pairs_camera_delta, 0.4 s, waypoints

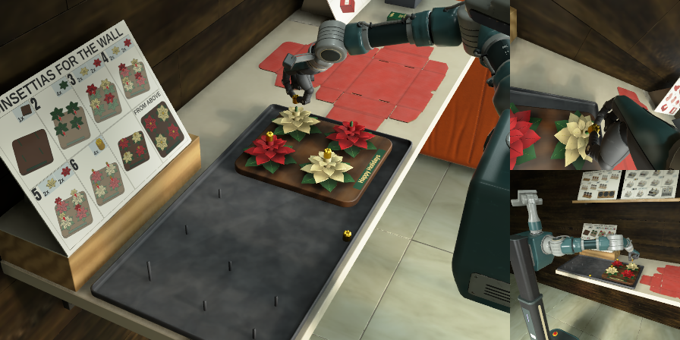R 101 -167 1653, 1 80 60, -54 -50 68, 4, tips 18 33 106, 18 59 108, 7 45 63, -10 43 56, -22 42 51. Base. Camera 955, -1 -80 -60

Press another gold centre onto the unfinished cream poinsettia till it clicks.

position x=+1 y=+3 z=+7 rotation rx=+0.3 ry=-0.1 rz=+0.1 grip=-4 thumb thumb_x=+0 thumb_y=+7 thumb_z=-4 index index_x=+2 index_y=-10 index_z=-5 middle middle_x=+0 middle_y=+0 middle_z=+0 ring ring_x=+0 ring_y=+0 ring_z=+0 little little_x=+0 little_y=+0 little_z=+0 | base forward=+0 left=+0 turn_left=+0.0
